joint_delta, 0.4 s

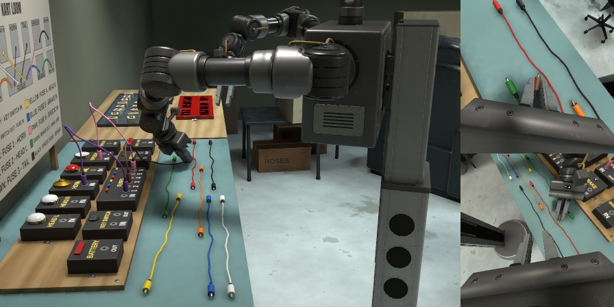R joints 103 55 -99 119 -50 25 71, 459 -188 180, -4 64 -77, 100 6 0, 23. L joints 91 4 -120 71 -26 33 63, 545 -77 16, -23 -60 -76, -93 36 0, 13. Torso joints 710. Base. Camera -103 1410 536, 31 -90 -30, -95 -32 -1

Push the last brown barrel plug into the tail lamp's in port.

R500500500501500499501500 L513513508533501470504487
